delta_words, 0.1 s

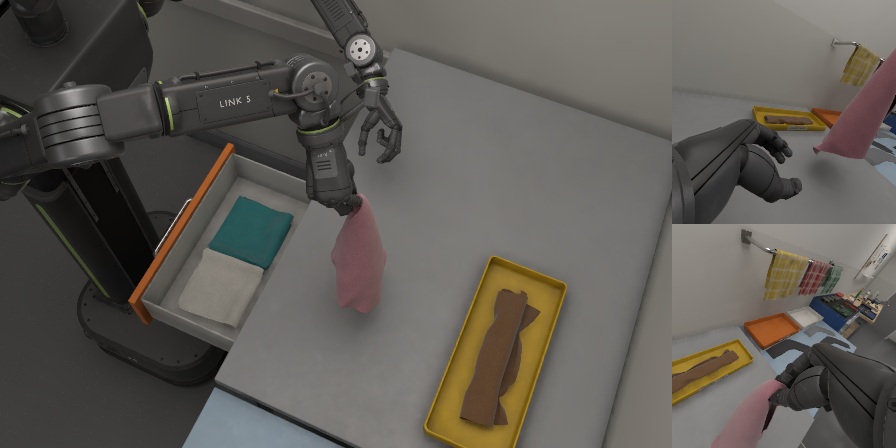R 19 914 525, 30 95 9, -2 10 -99, 0, tips 13 32 106, 20 40 105, 6 42 106, -9 36 47, -18 35 43. L 63 1162 770, -39 53 -75, -89 0 46, 27, tips 12 -20 105, 20 -59 106, 5 -59 105, -8 -34 55, -18 -33 50. Base. Camera 2172, -1 88 47, 100 1 0

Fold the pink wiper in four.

R right 0t501514495i498494497m499493497r500500500l500500500 L right 0 open 1t500500500i500500500m500500500r500500500l500500500 B500500500
